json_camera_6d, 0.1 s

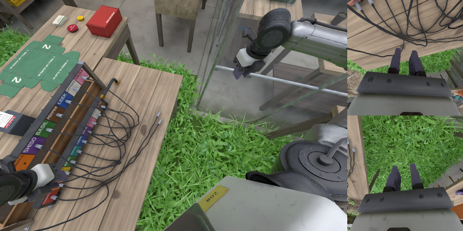R 271 -172 501, 0 36 93, 97 -24 9, 25. L -397 219 426, 0 36 93, 73 -63 25, 22. Base. Head -35 69. Camera 739, 0 -36 -93
{"right": {"position": [0.271, -0.172, 0.501], "rotation": [-0.256, -0.902, 0.349, 0.967, -0.238, 0.093], "gripper": 0.025}, "left": {"position": [-0.397, 0.219, 0.426], "rotation": [-0.679, -0.684, 0.266, 0.734, -0.632, 0.247], "gripper": 0.022}, "base": [0.000, 0.000, 0.000], "head": [-0.610, 1.201]}

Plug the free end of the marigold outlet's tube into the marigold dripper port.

{"right": {"position": [0.271, -0.172, 0.502], "rotation": [-0.256, -0.902, 0.349, 0.967, -0.238, 0.093], "gripper": 0.025}, "left": {"position": [-0.355, 0.181, 0.444], "rotation": [-0.581, -0.758, 0.296, 0.814, -0.541, 0.214], "gripper": 0.022}, "base": [0.000, 0.000, 0.000], "head": [-0.609, 1.200]}
